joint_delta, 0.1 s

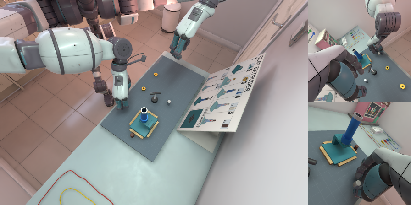R joints 149 22 -106 126 -106 96 -50, 602 31 50, 0 0 -100, 89 -46 0, 22, tips 22 37 153, 33 79 155, 9 79 154. L joints 151 78 -82 119 117 -78 -11, 569 300 266, 1 0 -100, -54 84 0, 33, tips 21 -31 153, 34 -85 155, 9 -84 154. Torso joints 276. Camera 959 1 689, -42 22 -88, 36 93 6

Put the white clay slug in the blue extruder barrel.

R495499496502492499505492t500504500i500495500m500495500 L500500500500500500500501t500500500i500500500m500500500
